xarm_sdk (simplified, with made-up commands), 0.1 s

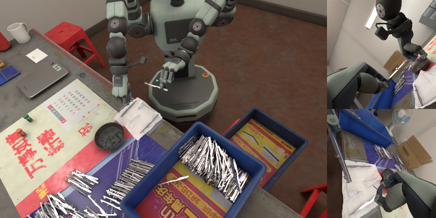R 539 -238 763, -3 3 -100, 98 -19 -3, 0, tips 15 35 91, 16 44 92, 6 38 54, -9 35 49. L 537 -97 819, 63 -40 -66, -55 36 -75, 0, tips 13 -33 105, 14 -45 106, 5 -38 52, -9 -36 47. Camera 1034 -54 1348, -60 -7 -80, 4 99 -12
right.set_servo_cartesian([539.5, -238.3, 763.3, -178.2, -1.3, 78.8])
right.set_gripper_position(0)
right.move_thumb(14.9, 34.6, 90.8)
right.move_index(16.3, 44.2, 92.0)
right.move_middle(5.7, 37.5, 53.9)
right.move_ring(-8.7, 35.4, 48.7)
left.set_servo_cartesian([536.8, -97.4, 819.3, -131.4, 0.3, -122.6])
left.set_gripper_position(0)
left.move_thumb(13.4, -33.1, 105.1)
left.move_index(13.6, -45.0, 105.8)
left.move_middle(5.4, -38.0, 52.3)
left.move_ring(-8.8, -35.8, 47.1)

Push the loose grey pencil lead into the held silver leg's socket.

right.set_servo_cartesian([526.1, -235.5, 790.8, -171.2, -3.2, 76.5])
right.move_thumb(15.5, 38.7, 88.2)
right.move_index(16.8, 40.1, 89.9)
right.move_middle(5.7, 37.6, 53.7)
right.move_ring(-8.6, 34.7, 49.3)
left.set_servo_cartesian([537.1, -97.3, 819.1, -131.4, 0.3, -122.6])
left.move_thumb(15.1, -43.9, 101.4)
left.move_index(15.7, -34.8, 101.9)
left.move_middle(5.4, -38.0, 52.2)
left.move_ring(-8.8, -35.8, 47.0)
